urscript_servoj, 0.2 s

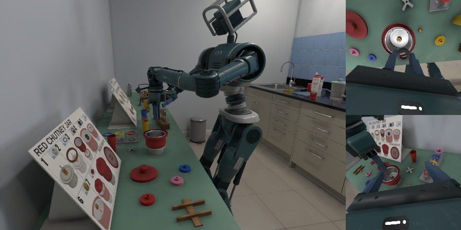R joints 46 36 -76 126 -2 -53 -117, 448 18 221, 74 58 -35, 61 -79 -3, 110. L joints 73 37 -77 100 78 -95 -139, 459 148 185, 0 0 -100, -35 -94 0, 33. Torso joints 444. Base. Camera 557 1110 463, -18 -95 -27, -98 18 0
servoj([0.7964, 0.6309, -1.3243, 2.2031, -0.0435, -0.9166, -2.0447]) # right
rq_move(0) # right
servoj([1.2806, 0.6478, -1.3379, 1.7538, 1.3575, -1.6663, -2.4290]) # left
rq_move(179) # left
set_torso([0.444])
set_base([0.000, 0.000, 0.0000])

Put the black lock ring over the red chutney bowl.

servoj([0.7583, 0.5390, -1.3719, 2.1263, -0.1370, -0.8332, -2.0538]) # right
servoj([1.2626, 0.6578, -1.3506, 1.7040, 1.3327, -1.6276, -2.5424]) # left
rq_move(209) # left
set_base([0.000, 0.000, 0.0001])
